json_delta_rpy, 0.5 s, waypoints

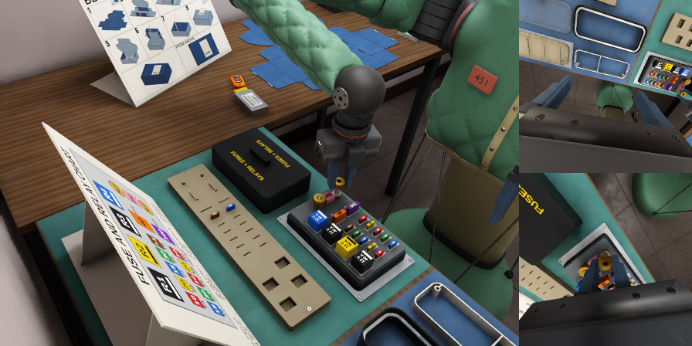R 563 -69 84, 0 0 -100, -91 43 0, 23. L 615 283 279, 0 0 -100, 0 -100 0, 110. Camera 1098 324 686, -47 -57 -68, -79 61 3

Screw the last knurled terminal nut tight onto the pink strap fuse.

{"right": {"position": {"x": -0.1, "y": -0.7, "z": -13.5}, "rotation": {"roll": -0.1, "pitch": 0.1, "yaw": -1.5}, "grip": 0.14}, "left": {"position": {"x": 0.0, "y": 0.2, "z": -0.1}}}
